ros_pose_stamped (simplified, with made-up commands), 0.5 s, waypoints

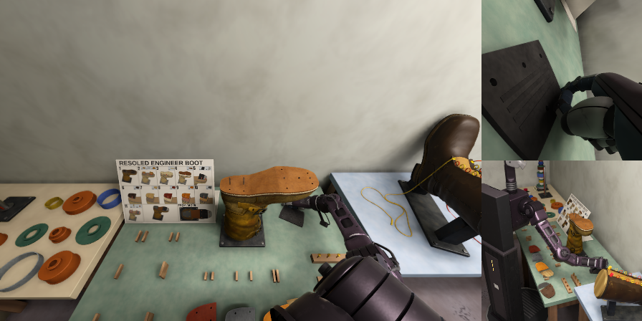R 386 -493 0, 39 -14 -91, 71 68 20, 0, tips 28 66 80, 24 93 102, 5 34 54, -8 31 49, -18 31 46. Base. Camera 122 -45 683, 66 -38 -65, -50 -87 0
pose: {position: {x: 0.3864, y: -0.4927, z: 0.0001}, orientation: {x: 0.402, y: 0.891, z: 0.018, w: 0.211}}
gripper: {position: 0.0000}
thumb: {thumb_x: 0.0280, thumb_y: 0.0656, thumb_z: 0.0796}
index: {index_x: 0.0241, index_y: 0.0926, index_z: 0.1020}
middle: {middle_x: 0.0046, middle_y: 0.0335, middle_z: 0.0540}
ring: {ring_x: -0.0083, ring_y: 0.0314, ring_z: 0.0492}
little: {little_x: -0.0181, little_y: 0.0311, little_z: 0.0458}
base: {forward: 0.0000, left: 0.0000, turn_left: 0.000}

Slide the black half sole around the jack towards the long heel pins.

pose: {position: {x: 0.3513, y: -0.4880, z: -0.0018}, orientation: {x: 0.405, y: 0.889, z: 0.018, w: 0.212}}
thumb: {thumb_x: 0.0280, thumb_y: 0.0662, thumb_z: 0.0800}
index: {index_x: 0.0240, index_y: 0.0891, index_z: 0.1036}
middle: {middle_x: 0.0047, middle_y: 0.0328, middle_z: 0.0543}
ring: {ring_x: -0.0083, ring_y: 0.0315, ring_z: 0.0489}
little: {little_x: -0.0179, little_y: 0.0311, little_z: 0.0458}
base: {forward: -0.0003, left: 0.0001, turn_left: 0.000}
